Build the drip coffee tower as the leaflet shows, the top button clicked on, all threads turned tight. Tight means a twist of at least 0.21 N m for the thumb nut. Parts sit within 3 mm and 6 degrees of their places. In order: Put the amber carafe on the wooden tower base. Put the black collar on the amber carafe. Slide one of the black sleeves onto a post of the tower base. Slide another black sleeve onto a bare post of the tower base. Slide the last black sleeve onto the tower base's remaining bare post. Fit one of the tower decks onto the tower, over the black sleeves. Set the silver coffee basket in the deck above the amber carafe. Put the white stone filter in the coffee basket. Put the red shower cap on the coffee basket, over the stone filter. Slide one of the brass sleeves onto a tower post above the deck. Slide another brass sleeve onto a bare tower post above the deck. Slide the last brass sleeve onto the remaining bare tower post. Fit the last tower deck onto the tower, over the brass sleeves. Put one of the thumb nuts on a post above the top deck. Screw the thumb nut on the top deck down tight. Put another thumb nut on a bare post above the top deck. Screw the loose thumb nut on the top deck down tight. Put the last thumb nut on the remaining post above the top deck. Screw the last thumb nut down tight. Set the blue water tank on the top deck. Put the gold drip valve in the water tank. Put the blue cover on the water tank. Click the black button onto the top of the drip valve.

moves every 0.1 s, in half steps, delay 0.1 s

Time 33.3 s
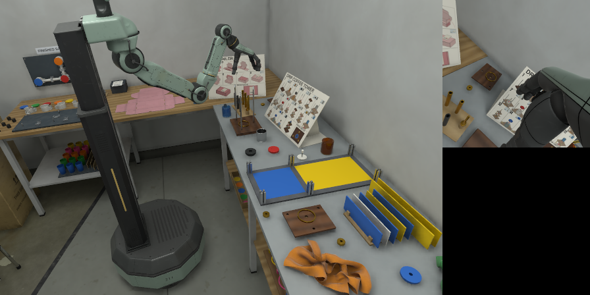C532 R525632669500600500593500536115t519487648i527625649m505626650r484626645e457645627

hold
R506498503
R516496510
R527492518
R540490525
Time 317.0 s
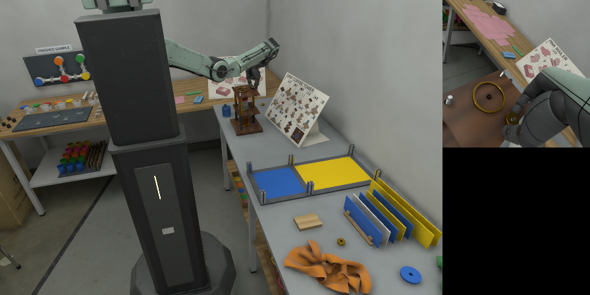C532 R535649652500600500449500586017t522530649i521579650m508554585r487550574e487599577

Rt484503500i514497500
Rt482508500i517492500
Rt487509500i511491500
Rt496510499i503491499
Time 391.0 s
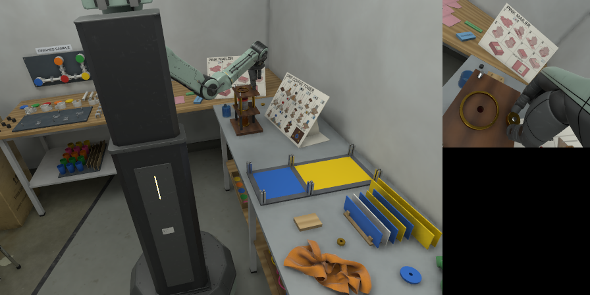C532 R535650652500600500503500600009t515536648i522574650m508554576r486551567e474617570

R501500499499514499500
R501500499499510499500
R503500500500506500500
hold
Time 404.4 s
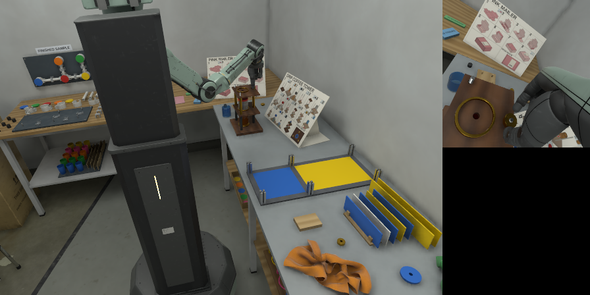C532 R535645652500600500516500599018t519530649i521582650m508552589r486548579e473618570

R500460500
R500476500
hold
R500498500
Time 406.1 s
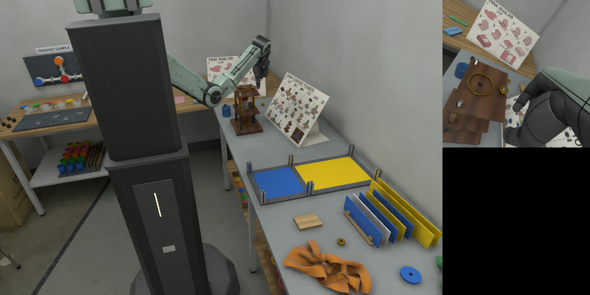C532 R541638623500600500517500599018t519530649i521582650m508552590r486548579e481616540

B442500499
B439500499
B438500499
B437500499
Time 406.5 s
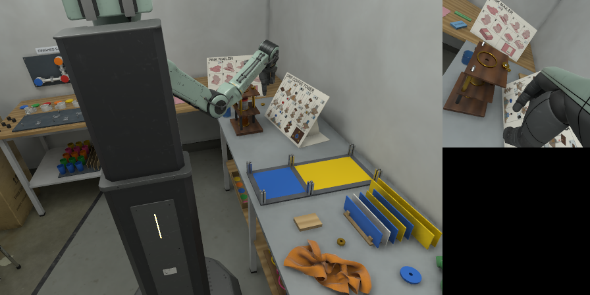C532 R547638597500600500517500599018t519530649i521582650m508552590r486548579e486616514

B436500498
B436500498
B437500499
B439500499
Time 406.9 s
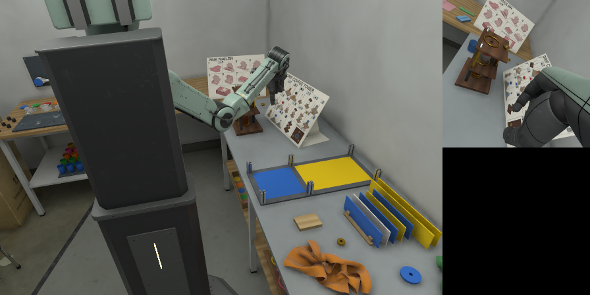C532 R553638569500600500517500599018t519530649i521582650m508552590r486548579e491616486

B441500499
R499500501 B444500499
B447500499
B452500499
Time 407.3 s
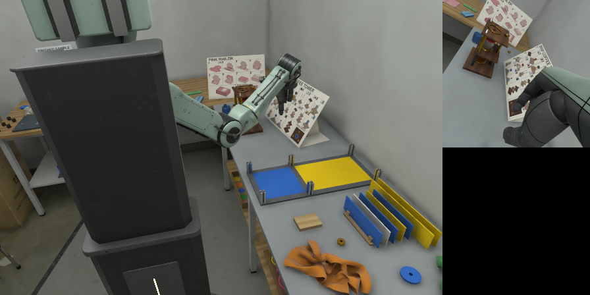C532 R558638544500600501517499598018t519530649i521582650m508552590r486548579e496616462

B456500499
B461500499
B467500499
B473500500
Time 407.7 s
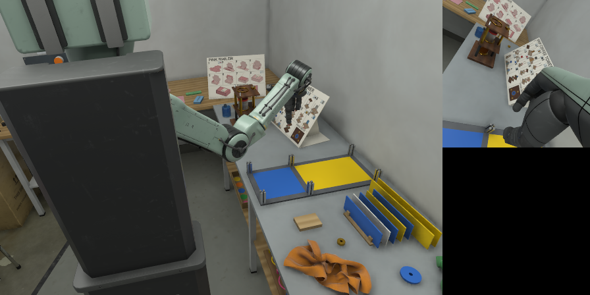C532 R561638525500600501518499598018t519530649i521582650m508552590r486548579e499616444

B479500500
B486500500
B492500500
hold
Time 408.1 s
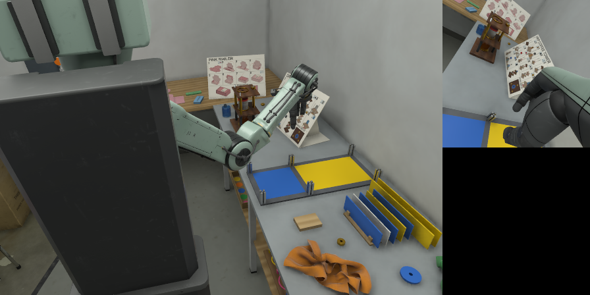C532 R563638517500600501518499598018t519530649i521582650m508552590r486548579e501616437

hold
hold
hold
hold
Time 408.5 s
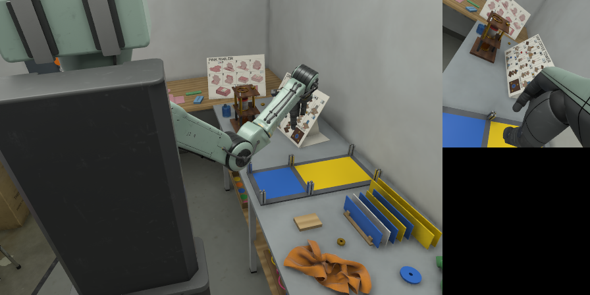C532 R563638517500600500518500598018t519530649i521582650m508552590r486548579e501616437

R504508487500502500500t500499500i499501499
R508518472500504500500t500496500i499504499
R514532455500506500500t500495500i499505500
R518540439500508500500
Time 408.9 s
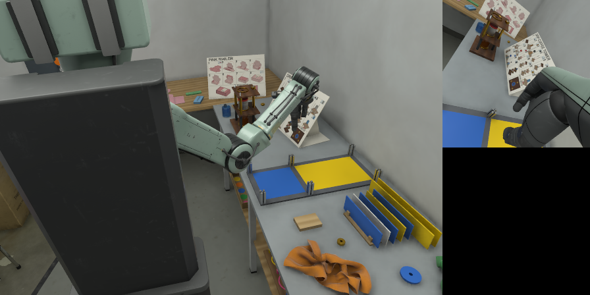C532 R564641513500600500520500598021t519528649i520584650m508552590r486548579e500619434

R523548426500512500500
R525552421500512500500
R525556418500512500500
R528556418500512500500
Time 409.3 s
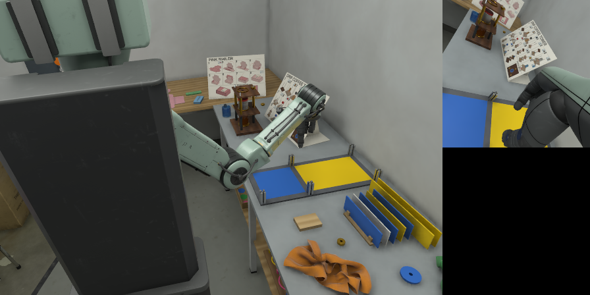C532 R569651496500600501528499596025t519525649i520587650m508552590r486548579e496626423

R528556418499512499500
R525556418497512500500
R525556418500512500500
R525556418500514500500
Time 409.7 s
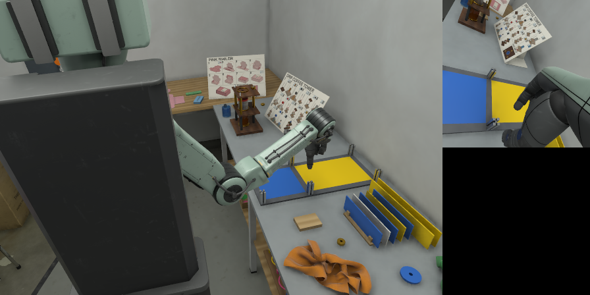C532 R575664478500600500537500593025t519525649i520587650m508552590r486548579e493631413

R525556418499514499500
R527554419499512499500
R525556418497512500500
R527554417500512500500
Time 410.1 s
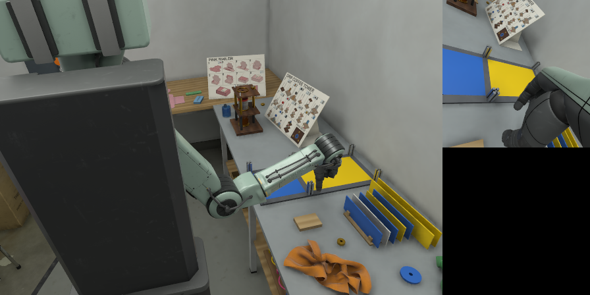C532 R581676460500600500546500589025t519525649i520587650m508552590r486548579e490634406

R527556417500512500500
R527556419499512499500
R527554419499512499500
R525552421499512499500
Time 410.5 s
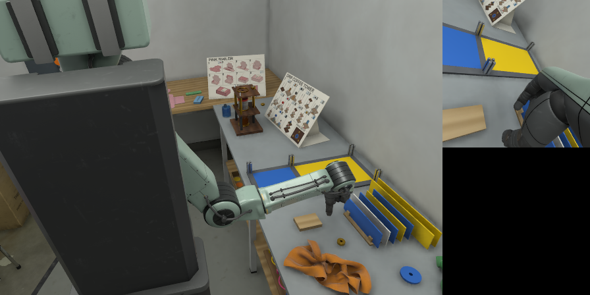C532 R587689442500600501554500584025t519525649i520587650m508552590r486548579e490634399

R523546432499512499500
R515542448499508499500
R510540470499504499500
R503536489
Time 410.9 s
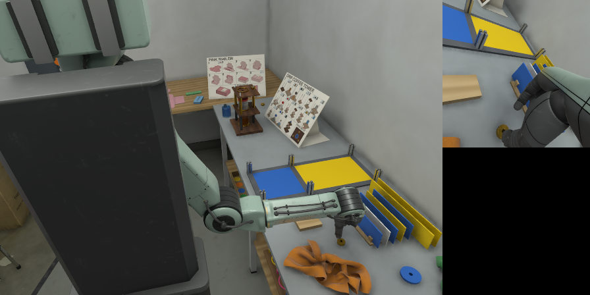C532 R591699428500600500559500580025t519525649i520587650m508552590r486548579e492634395

R499528499
R499520501
hold
hold
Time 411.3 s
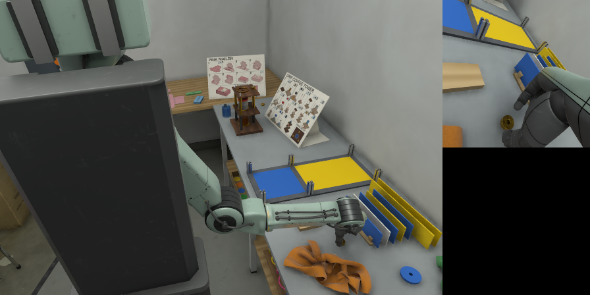C532 R591705428500600500560500580025t519525649i520587650m508552590r486548579e493633395

hold
R500500500
R500502500
R500510500
R500520500500502500500t501503500i500498500
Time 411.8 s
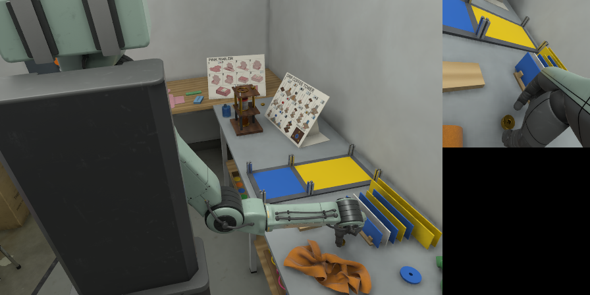C532 R592705428500600500560500580025t519525649i520587650m508552590r486548579e493633395

R500520500t500506500i500494500
R501514501500500500500
R500508500t500504500i500494500
Rt500504500i501494500
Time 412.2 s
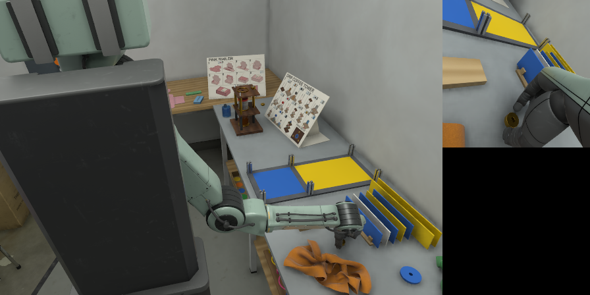C532 R592709428500600500560500580018t519530649i520582650m508552590r486548579e494633396

Ri501494500
Rt500504500i501494500
Rt500501500i500499500
Rt500504499i500495498m500500499
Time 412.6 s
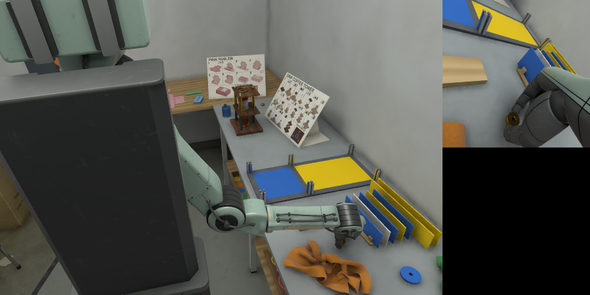C532 R592709428500600500560500580013t519533649i521577651m508552590r486548579e494633396

Rt501509498i501490497m500500496r500500497
Rt501513497i502487496r500500496
Rm500500496
Rt501513497i502488497m500500496r500500497
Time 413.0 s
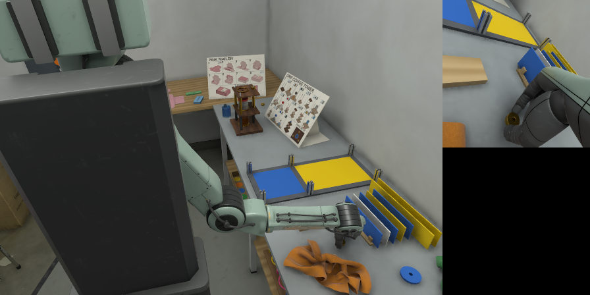C532 R592709428500600500560500580011t519533649i521575650m508552586r486549576e494633396

R500496500m500500496r500500497
R501482499m500500496r500500497
R503464500m500500496r500501497
R513442504m500500496r500501497
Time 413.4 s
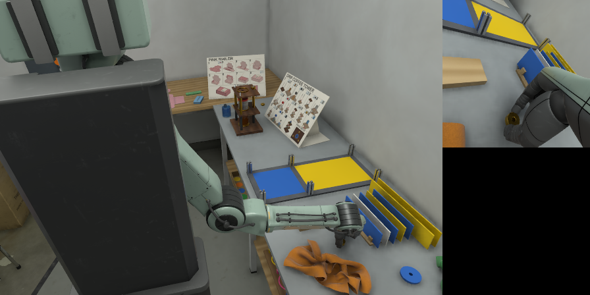C532 R592706428500600500560500580011t520534649i521575650m508553581r487549573e493633395

R524424507
R534410508m500501497r500501497
R540404508
R541402510
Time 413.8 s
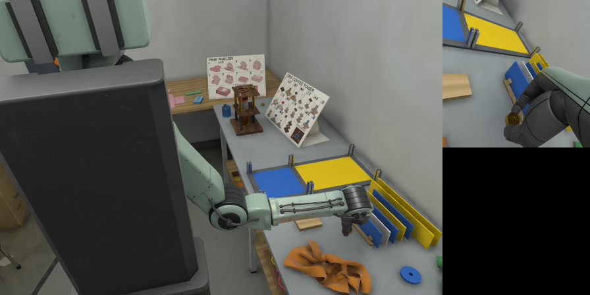C532 R597689429500600500560500580011t520534649i521575650m508553577r486550569e498630396

R538402510m500501499r500502499
R535410510
R533418507
R523440506
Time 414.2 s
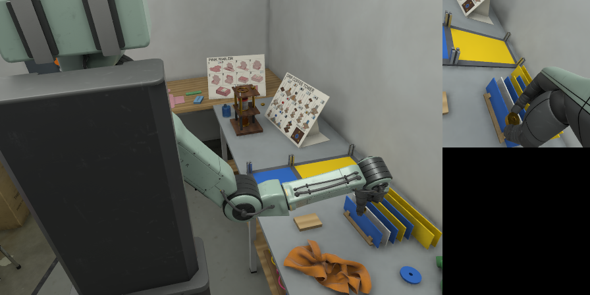C532 R606669431500600500560500580012t520534649i521575650m508554576r486552568e508623398

R516462504
R507482501
hold
hold
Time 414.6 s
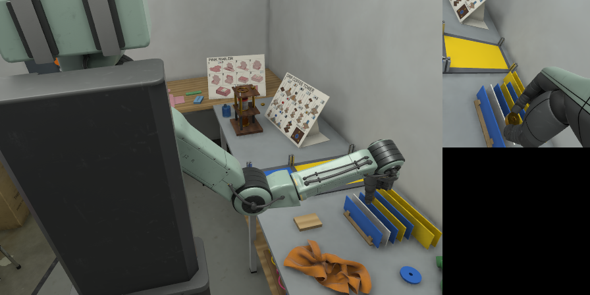C532 R609662432500600500560500580012t520534649i521575650m508554576r486552568e510621398

hold
hold
hold
R499500501
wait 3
B501500500
B504500500
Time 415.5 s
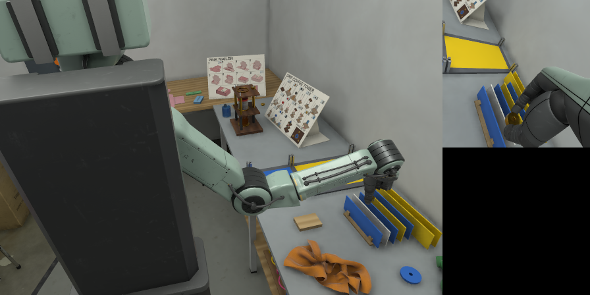C532 R609662432500600500560500580012t520534649i521575650m508554576r486552568e510621398

B508500500
B513500500
B518500500
B522500500
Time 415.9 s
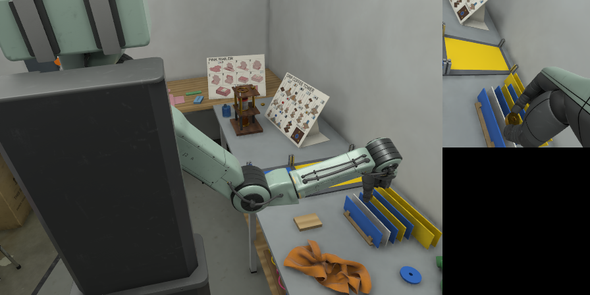C532 R608662436500600500560500580012t520534649i521575650m508554576r486552568e509621403

B526500500
B530500500
B533500500
B537500500
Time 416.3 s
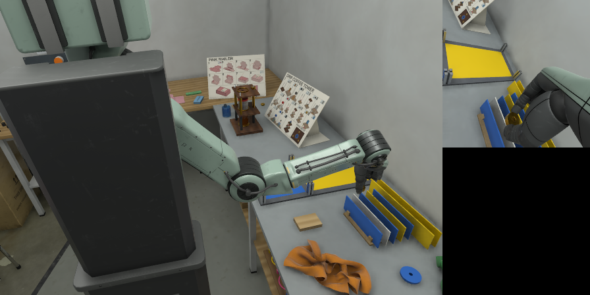C532 R606662448500600500560500580012t520534649i521575650m508554576r486552568e507621416

B541500500
B545500500
B548500500
B551500500
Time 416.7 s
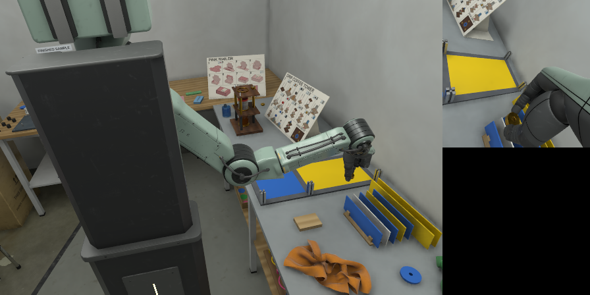C532 R602662466500600500560500580012t520534649i521575650m508554576r486552568e504621435

B553500500
B556500500
B559500500
B561500500
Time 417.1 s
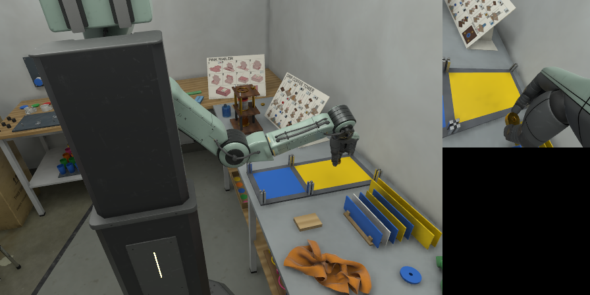C532 R598662490500600500560500580012t520534649i521575650m508554576r486552568e499621459

B562500500
B563500500
Rt502513497 B565500500
B566500500
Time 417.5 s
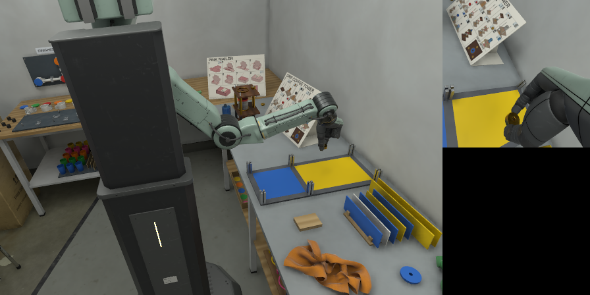C532 R593662517500600500560500580012t520534649i521575650m508554576r486552568e494621487

B566500500
B567500500
B567500500
B566500500
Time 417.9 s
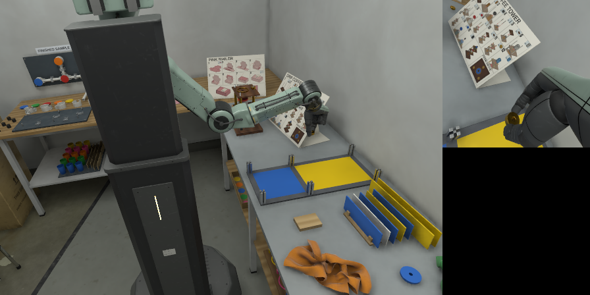C532 R588662546500600500560500580012t520534649i521575650m508554576r486552568e489621516

B565500500
B565500500
B564500500
B563500500
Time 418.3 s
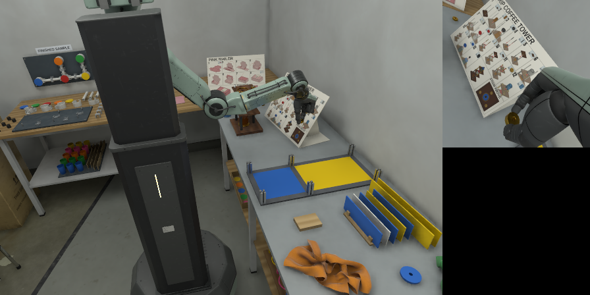C532 R583662574500600500560500580012t520534649i521575650m508554576r486552568e484621544

B561500500
B558500500
B556500500
B554500499
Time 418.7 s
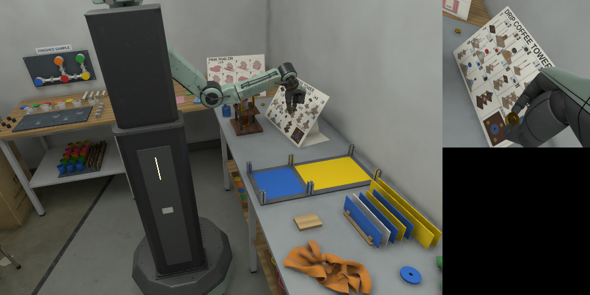C532 R578662601500600500560500580012t520534649i521575650m508554576r486552568e479621569

B552500499
B548500500
B545500500
B541500500
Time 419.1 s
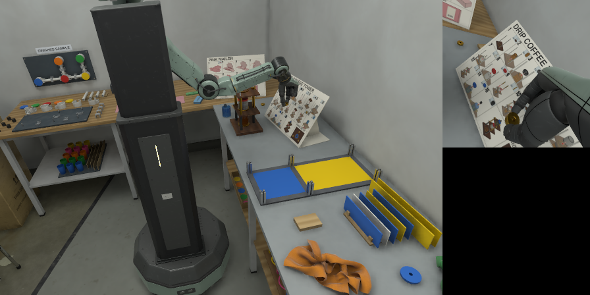C532 R574662622500600500560500580012t520534649i521575650m508554576r486552568e475621591

B538500500
B534500500
B531500500
B527500500
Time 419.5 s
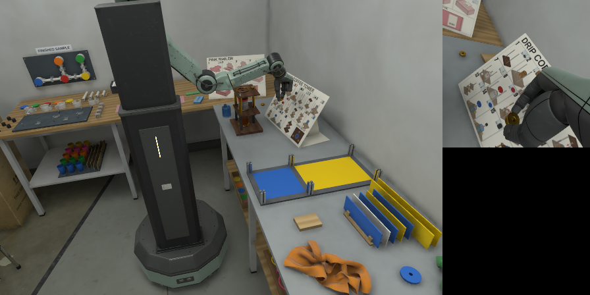C532 R571662638500600500560500580012t520534649i521575650m508554576r486552568e473621606

B522500500
B517500500
B513500500
B510500500
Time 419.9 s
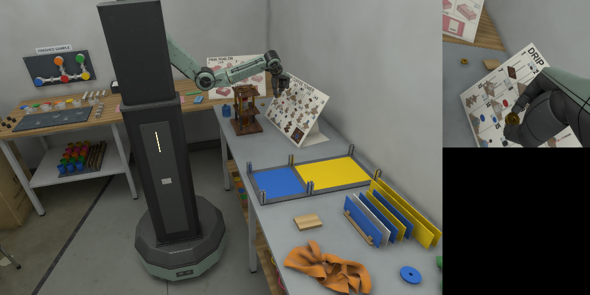C532 R570662647500600500560500580012t520534649i521575650m508554576r486552568e471621614

hold
hold
hold
Rt500513496
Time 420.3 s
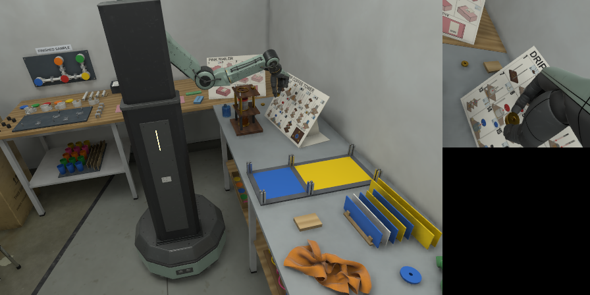C532 R569662649500600500560500580012t520534649i521575650m508554576r486552568e471621615

hold
hold
R487488504
R475474506500502500500
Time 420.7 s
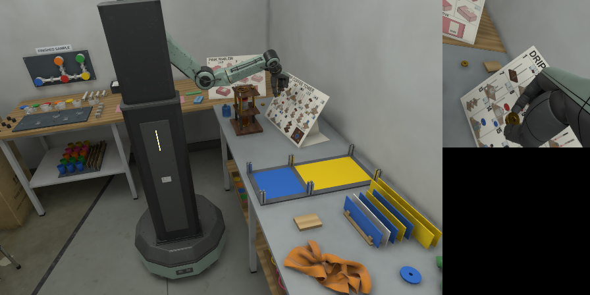C532 R569662649500600500560500580011t520535648i521576650m508554576r486552568e470621615

R458458509500506500500
R443446514500506500500
R429440517500506500500
R421438520499508501500
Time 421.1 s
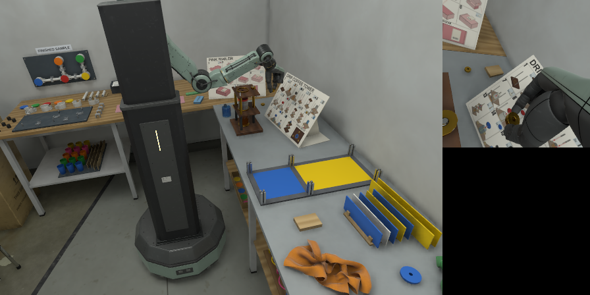C532 R559652651501600500563499577011t520535648i521576650m508554576r486552568e462627616

R414442521500508503500
R411448521500508503500
R407456523500510503500
R402466524500510503500
